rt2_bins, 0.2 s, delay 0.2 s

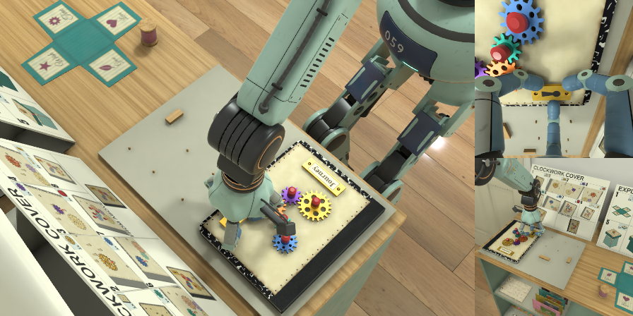R 567 129 824, 1 0 -100, 92 -38 1, 31, tips 0 -23 132, 19 9 131, -22 12 132. Camera 839 442 1713, -33 -39 -86, -80 60 3

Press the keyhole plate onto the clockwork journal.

0 128 128 125 128 128 128 229 128 128 128 129 130 129 128 128 128
